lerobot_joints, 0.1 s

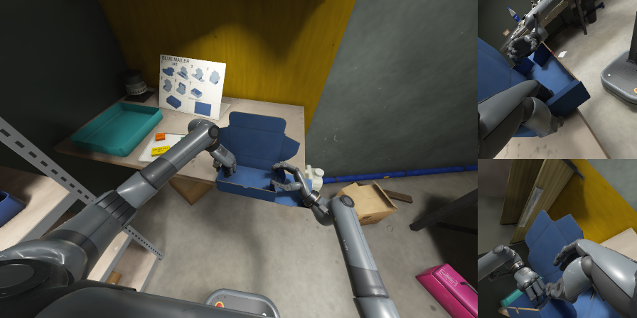R joints -2 14 -4 94 118 -48 -31, 531 -68 933, 7 100 -6, 91 -4 42, 38, tips 19 22 123, 26 76 124, 6 77 125, -15 79 121. L joints 35 32 -31 87 70 -86 -60, 563 142 868, 2 15 -99, 10 98 15, 4, tips 17 -40 122, 25 -60 122, 6 -61 122, -14 -61 120. Torso joints 704. Base. Head 8 48. Camera 123 11 1458, 67 9 -74, 14 -99 0
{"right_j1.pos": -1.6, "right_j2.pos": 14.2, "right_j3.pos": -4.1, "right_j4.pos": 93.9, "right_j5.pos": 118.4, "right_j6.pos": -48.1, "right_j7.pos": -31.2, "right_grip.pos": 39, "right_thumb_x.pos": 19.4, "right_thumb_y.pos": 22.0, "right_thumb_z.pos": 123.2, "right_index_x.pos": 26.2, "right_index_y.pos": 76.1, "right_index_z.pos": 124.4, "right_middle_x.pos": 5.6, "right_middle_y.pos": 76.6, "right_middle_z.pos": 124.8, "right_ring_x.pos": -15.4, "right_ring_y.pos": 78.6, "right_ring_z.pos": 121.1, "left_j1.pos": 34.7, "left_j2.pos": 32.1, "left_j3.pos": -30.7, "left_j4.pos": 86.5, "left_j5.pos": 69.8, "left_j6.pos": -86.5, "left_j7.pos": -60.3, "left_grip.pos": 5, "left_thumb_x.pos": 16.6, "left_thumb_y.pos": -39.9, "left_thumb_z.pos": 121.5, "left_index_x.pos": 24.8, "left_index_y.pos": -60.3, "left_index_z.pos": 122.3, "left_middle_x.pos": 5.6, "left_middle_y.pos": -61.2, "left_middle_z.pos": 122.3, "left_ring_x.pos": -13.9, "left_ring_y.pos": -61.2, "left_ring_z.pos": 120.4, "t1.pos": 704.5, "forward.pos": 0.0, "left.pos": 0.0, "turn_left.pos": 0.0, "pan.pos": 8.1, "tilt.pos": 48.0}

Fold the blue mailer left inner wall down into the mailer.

{"right_j1.pos": -1.4, "right_j2.pos": 14.1, "right_j3.pos": -4.1, "right_j4.pos": 93.3, "right_j5.pos": 118.4, "right_j6.pos": -48.2, "right_j7.pos": -30.9, "right_grip.pos": 44, "right_thumb_x.pos": 17.4, "right_thumb_y.pos": 17.2, "right_thumb_z.pos": 124.0, "right_index_x.pos": 26.0, "right_index_y.pos": 75.9, "right_index_z.pos": 124.5, "right_middle_x.pos": 5.6, "right_middle_y.pos": 76.1, "right_middle_z.pos": 124.3, "right_ring_x.pos": -15.8, "right_ring_y.pos": 77.4, "right_ring_z.pos": 121.1, "left_j1.pos": 34.7, "left_j2.pos": 31.9, "left_j3.pos": -31.3, "left_j4.pos": 86.2, "left_j5.pos": 69.4, "left_j6.pos": -86.5, "left_j7.pos": -60.2, "left_grip.pos": 0, "left_thumb_x.pos": 16.6, "left_thumb_y.pos": -40.9, "left_thumb_z.pos": 121.5, "left_index_x.pos": 24.8, "left_index_y.pos": -60.3, "left_index_z.pos": 123.3, "left_middle_x.pos": 5.6, "left_middle_y.pos": -62.2, "left_middle_z.pos": 122.3, "left_ring_x.pos": -13.8, "left_ring_y.pos": -62.2, "left_ring_z.pos": 120.4, "t1.pos": 703.4, "forward.pos": 0.0, "left.pos": 0.0, "turn_left.pos": 0.0, "pan.pos": 8.1, "tilt.pos": 48.0}
